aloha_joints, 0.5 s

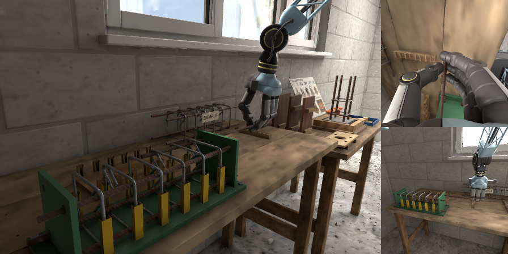R joints 87 82 43 102 84 -33 23, 478 -485 108, 17 -2 -98, -98 12 -18, 3, tips 0 -13 175, 30 -2 173, 0 14 179, -30 13 179. Torso joints 830. Camera 132 344 318, 58 -78 -25, -80 -60 2
[1.522, 1.428, 0.758, 1.773, 1.462, -0.584, 0.399, 0.02, 0.000, -0.013, 0.175, 0.030, -0.002, 0.173, 0.000, 0.014, 0.179, -0.030, 0.013, 0.179, 0.830]

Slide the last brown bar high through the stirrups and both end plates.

[1.478, 1.438, 0.779, 1.932, 1.232, -0.646, 0.729, 0.00, 0.000, 0.008, 0.164, 0.030, -0.003, 0.172, 0.000, -0.006, 0.170, -0.030, -0.006, 0.171, 0.830]
